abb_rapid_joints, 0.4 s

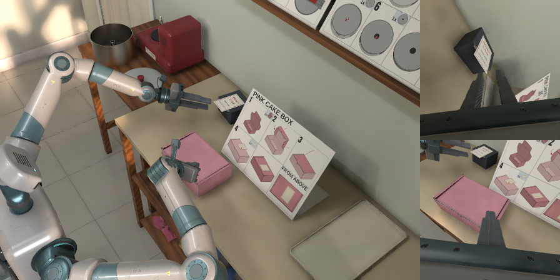R joints 117 46 -90 127 -105 67 61, 609 -108 982, 67 35 -66, 46 -89 1, 0. L joints 125 35 -142 91 -36 -10 59, 866 189 932, 82 -49 -31, 17 -30 94, 29. Torso joints 455. Base. Camera 58 -981 2156, 40 57 -71, 82 -58 0
T_ROB_R: MoveAbsJ [117.0,46.0,-90.0,127.0,-105.3,67.1,61.5], vmax, fine, tool0;
T_ROB_R: g_MoveTo 0.0;
T_ROB_L: MoveAbsJ [124.6,34.9,-142.3,90.8,-35.9,-10.2,58.7], vmax, fine, tool0;
T_ROB_L: g_MoveTo 29.4;
Set_torso [454.9];
Set_base [0.0,0.0,0.0];

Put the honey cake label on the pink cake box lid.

T_ROB_R: MoveAbsJ [116.9,46.0,-90.1,127.1,-105.5,67.0,61.6], vmax, fine, tool0;
T_ROB_L: MoveAbsJ [127.7,32.2,-147.1,93.0,-15.4,-17.4,54.8], vmax, fine, tool0;
Set_torso [456.2];
